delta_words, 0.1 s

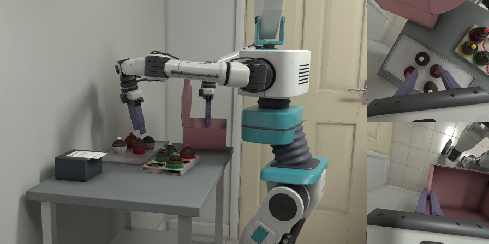R 121 338 1990, -1 100 0, -11 0 -99, 9. L -177 320 1699, 20 97 13, 43 3 -90, 68. Base. Camera 418, 0 17 99, 100 -1 0

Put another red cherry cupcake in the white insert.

R right 0 tipaway 0 close 2 L left 26 down 1 away 42 tipnear 4 cw 3 tipleft 7 B500500500
